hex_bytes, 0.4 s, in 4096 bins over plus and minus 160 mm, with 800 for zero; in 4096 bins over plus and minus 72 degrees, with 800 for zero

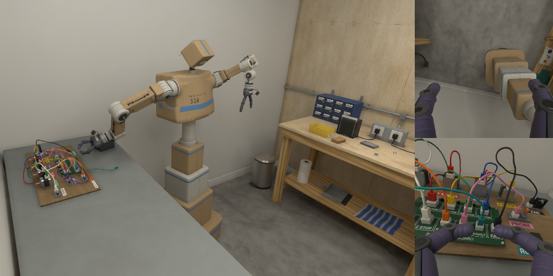R -736 737 1469, -80 34 -50, -57 -18 80, 26, tips 0 -22 130, 0 21 130. L 312 520 1864, 0 100 0, -60 0 -80, 126, tips 0 75 146, 0 -74 147. Base. Camera 814, 2 38 92, 100 -6 0

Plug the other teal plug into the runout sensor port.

8FB7496666CC6AE65DCBD800800800800800800805801801800800800000800800800800800800800800800
